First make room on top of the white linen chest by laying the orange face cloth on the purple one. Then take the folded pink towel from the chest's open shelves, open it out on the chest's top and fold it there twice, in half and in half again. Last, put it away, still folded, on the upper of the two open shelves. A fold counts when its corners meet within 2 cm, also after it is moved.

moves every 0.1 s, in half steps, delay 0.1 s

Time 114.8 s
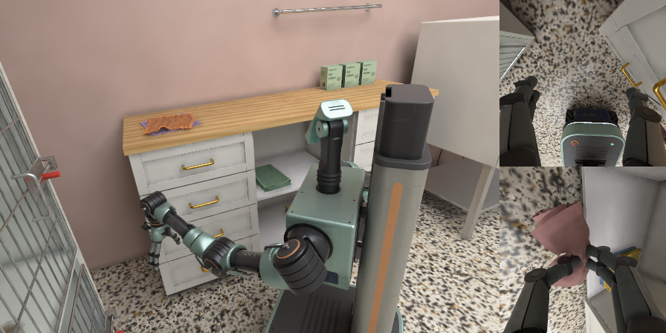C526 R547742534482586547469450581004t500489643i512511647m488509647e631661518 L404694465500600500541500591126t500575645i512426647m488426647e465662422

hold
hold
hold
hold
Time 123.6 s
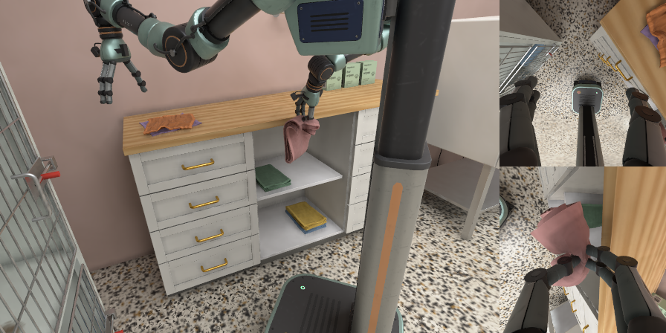C526 R547584535482587546469450581004t500489643i512511647m488509647e629502523 L404535465500600500541500591126t500575645i512426647m488426647e465505422

R500456498e500460498 L500458498e500458500
R502458498e502462494 L502458498e500458500
R502462496e504468484 L502462496e500460500
R502470496e507478474 L502470496e502464498
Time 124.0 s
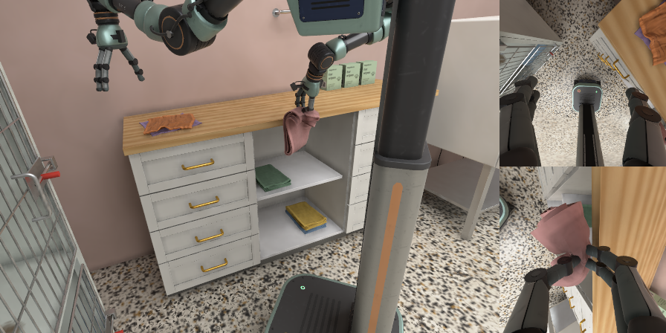C526 R547575535482587546469450581004t500489643i512511647m488509647e630494521 L404527465500600500541500591126t500575645i512426647m488426647e465496422

R500476498e504482484 L502476496e500472500
R500482498e500488496 L502484496e500484500
L500492498
hold
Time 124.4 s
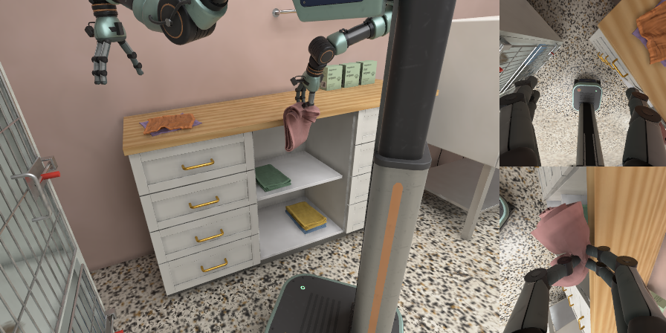C526 R547572535482587547469450581004t500489643i512511647m488509647e630491519 L404524465500600500541500591126t500575645i512426647m488426647e466492422

hold
hold
hold
hold
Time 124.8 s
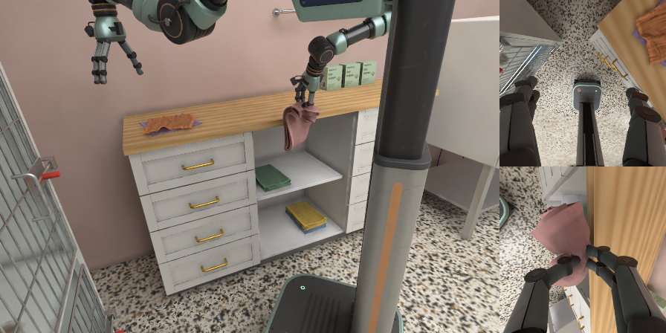C526 R547572535482587547469450581004t500489643i512511647m488509647e630491519 L404524465500600500541500591126t500575645i512426647m488426647e465492422

hold
hold
R500492498e500494500 L502492498
R502478498e500480500 L502478496e500480500
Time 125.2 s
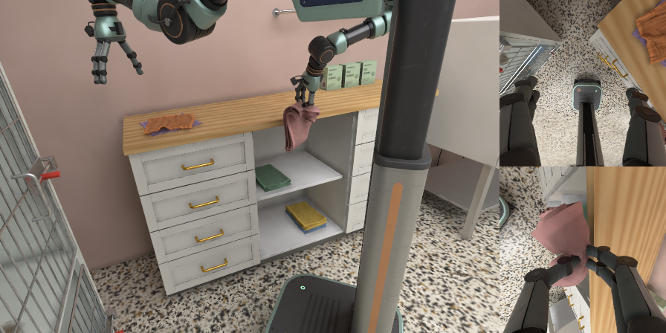C526 R547572535482587547469450581004t500489643i512511647m488509647e630490519 L404524465500600500541500591126t500575645i512426647m488426647e465492422

R502460496e500464502 L502460496e500464500
R502450496e498452512 L502450496e498454500
R502446496e494444520 L502446496e496452500
R502450498e496450516 L502450496e498454500
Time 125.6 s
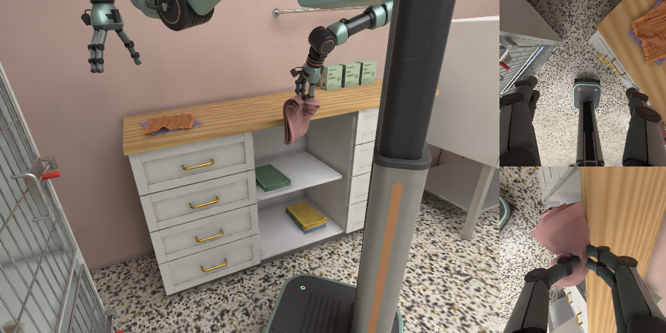C526 R547562534482587547469450581004t500489643i512511647m488509647e630480522 L404514465500600500541500591126t500575645i512426647m488426647e465483422

R500462498e502466492 L500462498e500458500
R500476498e507486472 L500478498e500470498
hold
hold
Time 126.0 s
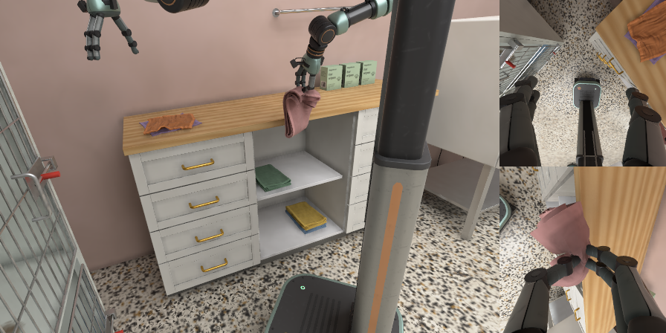C526 R547557535482587547469450581004t500489643i512511647m488509647e630476518 L404509465500600500541500591126t500575645i512426647m488426647e465477422

hold
hold
hold
hold
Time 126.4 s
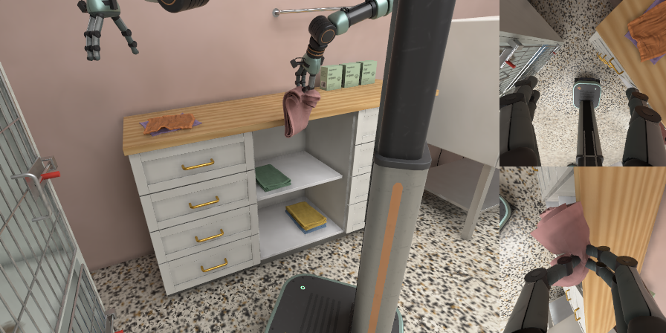C526 R547557535482587547469450581004t500489643i512511647m488509647e630476519 L404509465500600500541500591126t500575645i512426647m488426647e465477422

R492490498500496498500
R478480500498494496500
R456464503494488490500
R440452509492480484500
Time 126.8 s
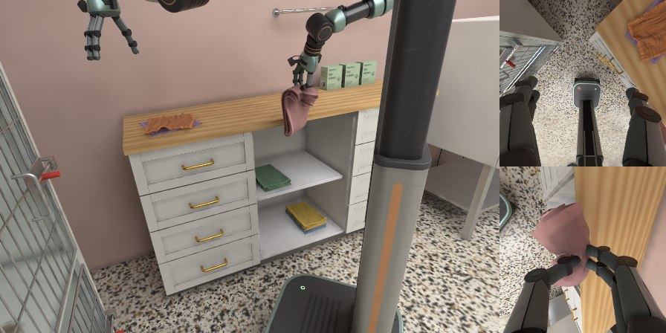C526 R542553535483588544463453580004t500489643i512511647m488509647e626477524 L404509465500600500541500591126t500575645i512426647m488426647e465477422

R434446515492474482500 L500498498
R436446519492472480500
R444452519492470480500
R452458521492468482500
